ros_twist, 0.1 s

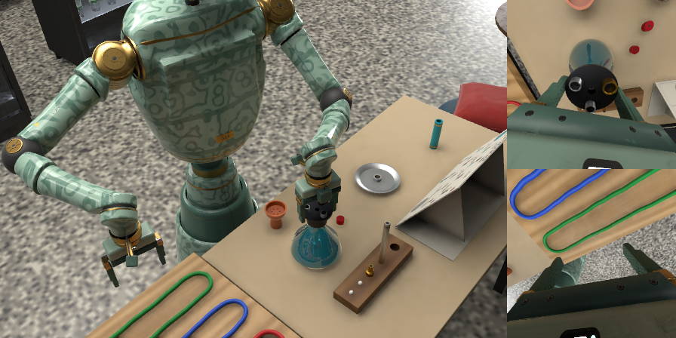R 415 -390 213, 0 0 -100, 0 -100 0, 110. L 474 98 176, 0 1 -100, 14 99 1, 83. Base. Camera 1249 -501 1213, -66 35 -67, 52 85 -6

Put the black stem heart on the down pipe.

right_twist: {linear: {x: 0.000, y: 0.000, z: 0.000}, angular: {x: 0.00, y: 0.00, z: 0.00}}
right_gripper: {position: 0.110}
left_twist: {linear: {x: 0.000, y: -0.007, z: -0.002}, angular: {x: -0.01, y: 0.03, z: -1.91}}
left_gripper: {position: 0.073}
cmd_vel: {linear: {x: 0.000, y: 0.000}, angular: {z: 0.00}}
